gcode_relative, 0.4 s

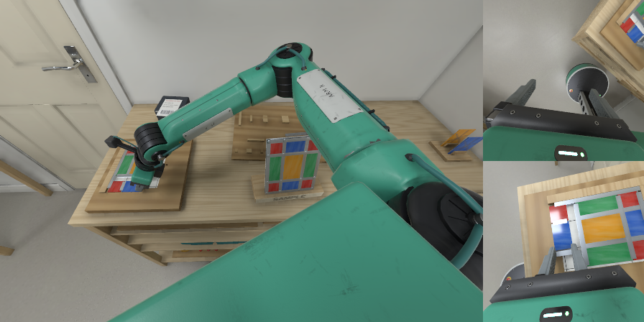R 539 100 47, 22 45 -86, 90 -44 0, 31. L 384 402 274, 0 0 -100, 0 -100 0, 110. Base. Head -28 52. Camera 121 -33 548, 54 -29 -79, -47 -88 0

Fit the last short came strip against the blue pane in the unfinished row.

T1 G91 G1 X0.2 Y-0.3 Z-7.2 A0.0 B0.0 C0.0 S20.9
